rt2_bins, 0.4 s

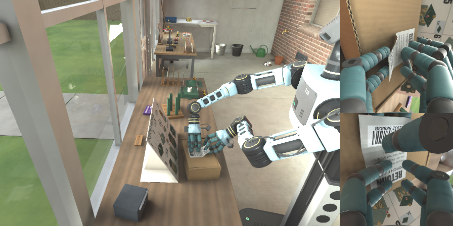R 532 -19 103, -15 57 -81, -29 76 59, 14, tips 19 -14 130, 19 17 131, -19 16 131, -19 -15 131. L 466 -42 110, 73 25 -64, 60 21 77, 17, tips 18 16 131, 19 -17 131, -19 -18 132, -19 15 131. Base. Camera 470 888 864, 18 -84 -51, -97 -22 2

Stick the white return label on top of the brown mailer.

0 128 128 128 128 128 128 188 128 126 129 128 128 128 128 128 128 128 127 129 124 127 128 128 128 128 215 128 128 128 128 128 128 128 129 127 128 128 128 128 128 128
